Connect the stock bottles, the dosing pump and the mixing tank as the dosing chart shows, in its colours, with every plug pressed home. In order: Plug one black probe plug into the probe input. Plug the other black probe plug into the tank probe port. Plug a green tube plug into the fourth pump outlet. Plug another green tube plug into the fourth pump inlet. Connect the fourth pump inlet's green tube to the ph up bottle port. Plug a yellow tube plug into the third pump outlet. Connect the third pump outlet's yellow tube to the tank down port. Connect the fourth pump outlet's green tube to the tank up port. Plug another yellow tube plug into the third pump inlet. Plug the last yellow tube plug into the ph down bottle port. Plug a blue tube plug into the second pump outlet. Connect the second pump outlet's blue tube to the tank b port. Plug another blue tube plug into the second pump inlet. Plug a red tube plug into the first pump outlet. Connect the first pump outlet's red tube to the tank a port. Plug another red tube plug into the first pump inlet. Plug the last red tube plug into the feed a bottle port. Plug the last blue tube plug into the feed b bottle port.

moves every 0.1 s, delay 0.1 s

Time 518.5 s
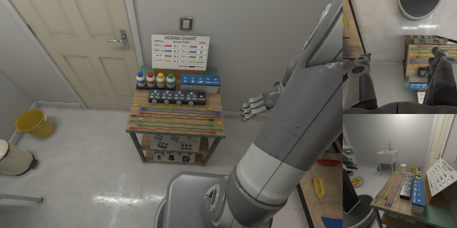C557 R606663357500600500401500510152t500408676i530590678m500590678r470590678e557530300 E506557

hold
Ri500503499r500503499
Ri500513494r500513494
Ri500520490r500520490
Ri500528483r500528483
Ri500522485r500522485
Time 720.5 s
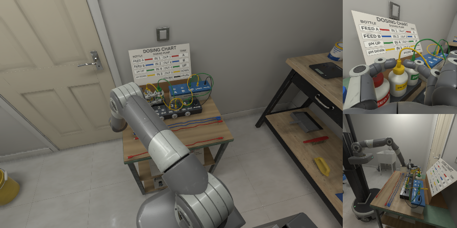C550 R454679450546492589589500454015t500479658i530623659m500518660r470625657e460600353 E472550

R494496481487505507500
R495496478481507511500
R494496476478509514500e524459501
R493497475476509515500
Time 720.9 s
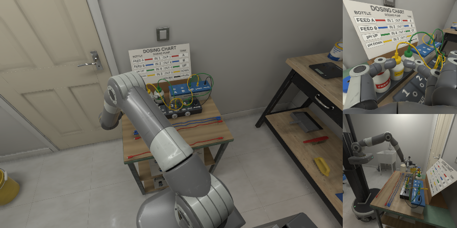C550 R452678441553522582584500446015t500479658i530623659m500518660r470625657e466584352 E472550

R494497475475509517500
R494496474475509518500
R494496474476510519500
R495497475476510520500e538478505
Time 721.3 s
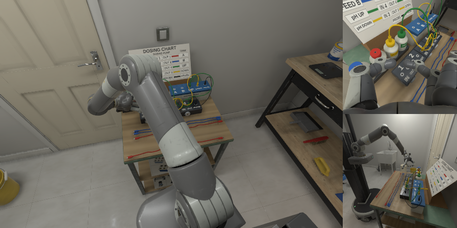C550 R449678430552557564577500437015t500479658i530623659m500518660r470625657e476573352 E472550

R495497475477509521500e541482507
R496498475478509522500e542485507
R496499475478509522500e543490508
R496503475479509523500e545495509
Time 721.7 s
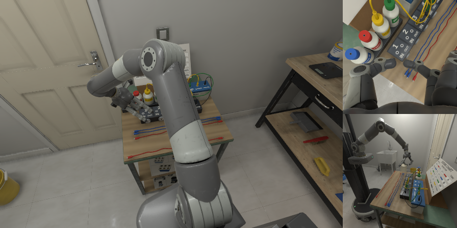C550 R446677416532590529567500425015t500479658i530623659m500518660r470625657e497563354 E472550

R497509476480509524500e547502511
R498520476481509524500e548512515
R498532478483508523500
R498542482486507519500
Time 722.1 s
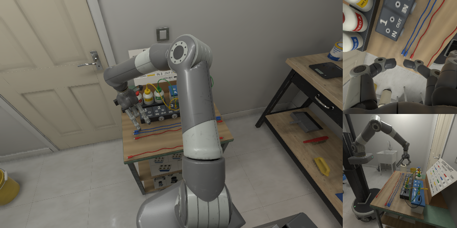C550 R444686405501600502556501417015t500479658i530623659m500518660r470625657e516567360 E472550

R499546487490505514500
R499546492495503509500
R500541496498501504500
R500530499
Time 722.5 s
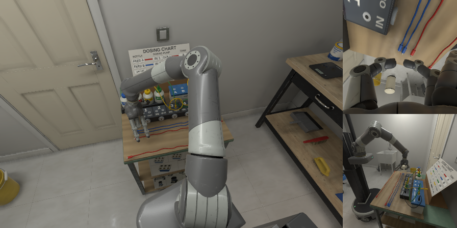C550 R443703400488599493552500415015t500479658i530623659m500518660r470625657e522577365 E472550

R500518500
R501507500500501501500
R501502500
R501500501500500500500
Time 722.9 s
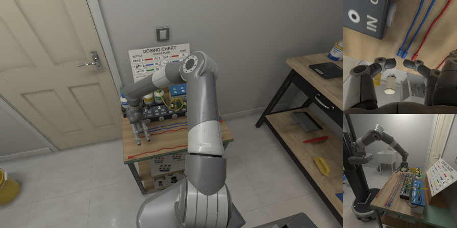C550 R443710400487599492552500414015t500479658i530623659m500518660r470625657e522583368 E472550

hold
R500500500
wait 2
R502501500499502500500
R504503501498505499500
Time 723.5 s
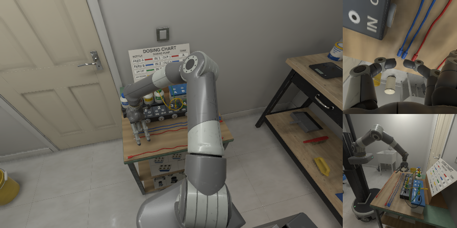C550 R443710400487599492552500414015t500479658i530623659m500518660r470625657e522583368 E472550

R507508502497508498500
R508514502496510498500
R508517502496510498500
R507517502496508499500
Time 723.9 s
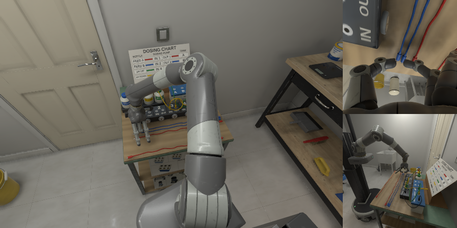C550 R446713401488599489542495409015t500479658i530623659m500518660r470625657e521585369 E472550

R504514501498504499500
R502511500t500504500m500496500
R500506499t500505500m500495500
R500503500
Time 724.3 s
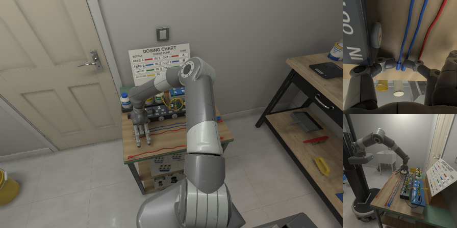C550 R448720401489598486535491407012t500481658i530623659m500516660r470625657e521590370 E472550

Rt500504500m500496501
Rt500503500m500496501
Rt500504500
Rt500500499m500501501
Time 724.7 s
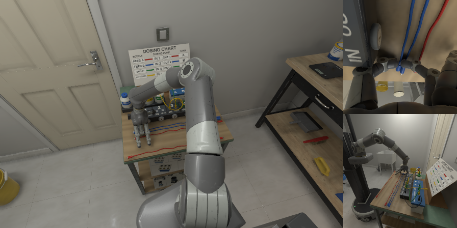C550 R448720402489598487535491407003t500485658i530623659m500511659r470625657e520590370 E472550

Rt500506497i500499500m500492496r500498502
Rt500511493i500496503m500483490r500494505
Rt500515490i500493506m500477485r500492507
R499501499t500515490i500493505r500492506
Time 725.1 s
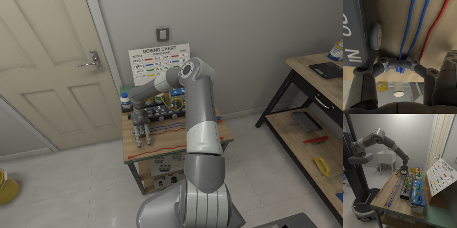C550 R448720402489598487535491407000t500486658i530617664m500509658r470621660e520590370 E472550

Ri500495504r500492506
Ri500495503r500492506
Ri500494504r500492505
Rt500515490m500478485r500492505
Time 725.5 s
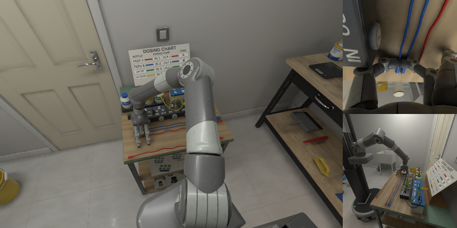C550 R448721401489598487535491407000t500487658i530611668m500509658r470612667e520590370 E472550

Ri500493504r500493505
Rr500492505
R500501501r500495503
Rt500515490i500493504m500477485r500501499
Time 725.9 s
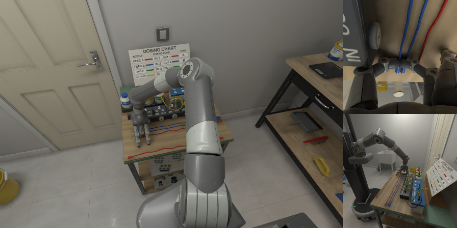C550 R448720401489598486535491407000t500487658i530608670m500509659r470603673e520590370 E472550

Ri500492504r500501499
Rr500499500
hold
R500500501t500516490i500492505r500496502
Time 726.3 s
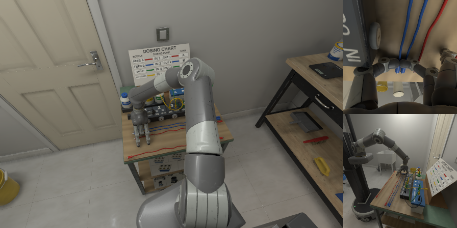C550 R448720401489598486535491407000t500487658i530606670m500508659r470602673e520590370 E472550

R500495501
R499490500i500492505r500496502
R494487499
R490486497e499494498
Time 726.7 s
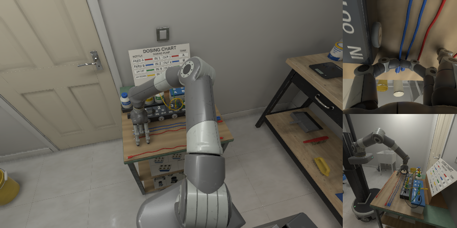C550 R447718401489598486535491407000t500487658i530600675m500509659r470599675e521588370 E472550

R486490496e501501500
R485495497e500507502
R489498498
R494499498
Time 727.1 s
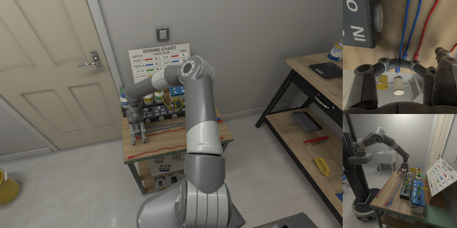C550 R441714400489598487535491407000t500487658i530598676m500509660r470597676e519589370 E472550

R497499499
hold
hold
hold
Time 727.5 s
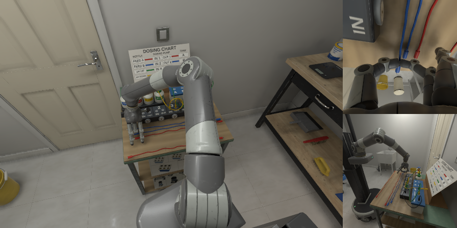C550 R440713400489598487535491407000t500487658i530598676m500509660r470597676e519589370 E472550

R502497501
R503492503501499497500
R507480506504496492500
R511469510507493487500
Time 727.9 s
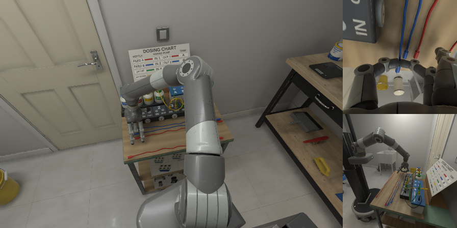C550 R441712400490599487535491407000t500487658i530598676m500509660r470597676e518587369 E472550

R517461514510491481500
R521459518512489477500
R522464520514488475500
R523473520516488474500e465483484
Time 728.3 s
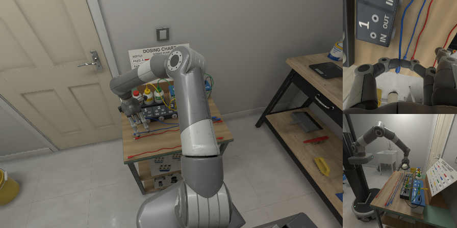C550 R449696407517599502546494411000t500488658i530598676m500509660r470597676e508574363 E472550

R524486520518488474500
R525496520519488475500
R525500520519488476500t500516489i500501499m500476483r500499500
R525502520520488477500e468510494
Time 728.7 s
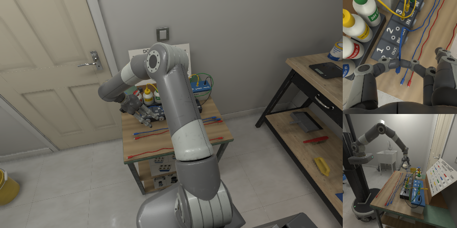C550 R460689416548582531559496420000t500488658i530598676m500509660r470597676e493569357 E472550

R526503520522488479500e470515496
R526504520523489480500i500498500r500499500e469520497
R526503520523489480500e468527499
R526504519523489481500i500497501e469533500
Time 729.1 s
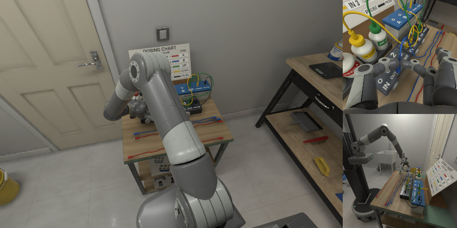C550 R473689427562545564572498431000t500488658i530597675m500509660r470595676e477578355 E472550

R525504519523489483500e472537501
R523504517521490485500e475540501
R516505512516492489500e481536501
R510507508511495493500
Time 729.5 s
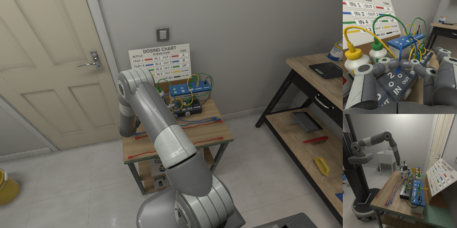C550 R483689434558511580581500441000t500488658i530595676m500509660r470595676e469589356 E472550

R506509504506498496500
R503510501
R501507500501499500500
R501504500
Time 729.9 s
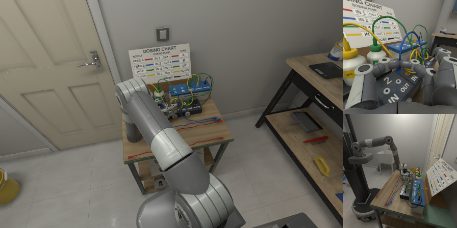C550 R485693437555499583583500445000t500488658i530595676m500509660r470595676e465600356 E472550

R501503500500500500500
hold
hold
hold
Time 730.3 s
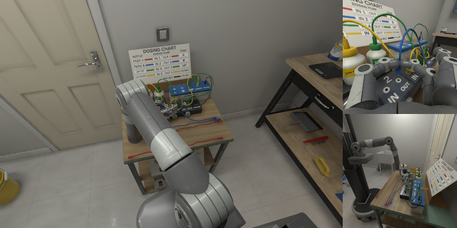C550 R486694437555499584584500445000t500488658i530595676m500509660r470595676e465600356 E472550

hold
hold
hold
R500500499
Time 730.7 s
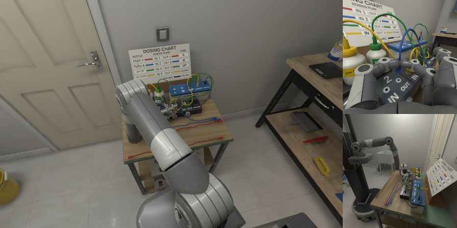C550 R485694437555499584584500445000t500488658i530595676m500509660r470595676e465600356 E472550

R500501499
R500504498
R500506498500500499500
R500507499
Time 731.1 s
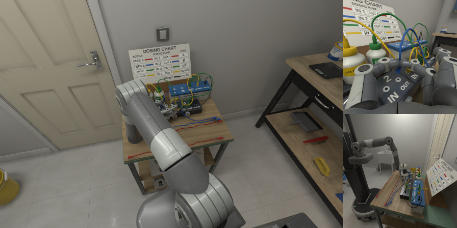C550 R485695436555499584584500445000t500488658i530595676m500509660r470595676e464602356 E472550

R500507499
R501507499
R500506500
R500505500
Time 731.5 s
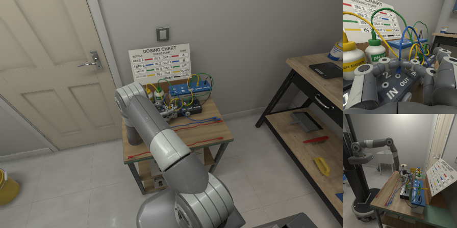C550 R486698436555498584584500445000t500488658i530595676m500509660r470595676e464604356 E472550

R500505500
hold
R499503499499500501500
R497503498e503500502
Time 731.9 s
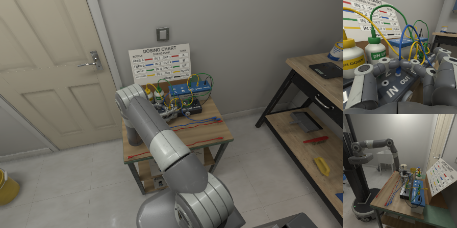C550 R485699436555498584584500445000t500488658i530595676m500509660r470595676e463606356 E472550

R496503497499500501500
R497504498
R498506498
R498508497
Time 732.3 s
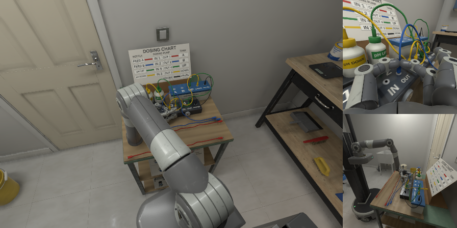C550 R485700436555499584584500445000t500488658i530595676m500509660r470595676e464606357 E472550

R497510497
R497508497
R497508496
hold
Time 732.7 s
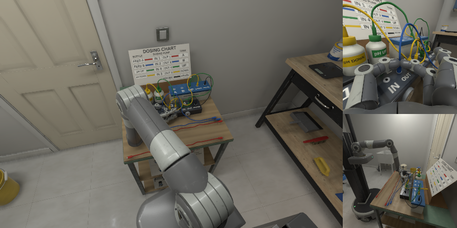C550 R484701436555498584584500445000t500488658i530595676m500509660r470595676e463607357 E472550

hold
R498506497
R498504498t500516489m500474482
R498503498
hold
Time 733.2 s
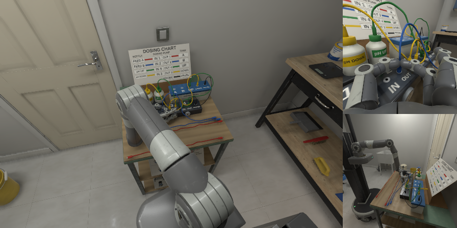C550 R484701436555499584584500445000t500489659i530595676m500509661r470595676e463607357 E472550

R499503498
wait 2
Rt500511492i500508496m500482487r500508496
R499502499t500500497i500520489m500497495r500517491
Rt500492500i500522487m500508499r500523487
R499502498t500490500i500520487m500510499r500517489
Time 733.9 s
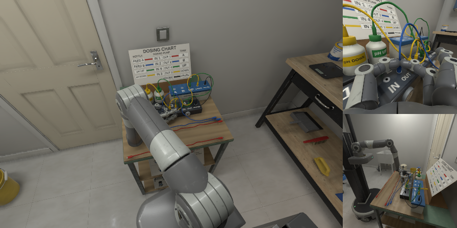C550 R484701435555499584584500445000t500488659i530603672m500509661r470602673e464607357 E472550

R498501497t500490500i500513489m500510500r500514489
R497499496t500495499i500508493m500504500r500505496
R494497490t500499499m500501500r500504496
R489495483r500505496
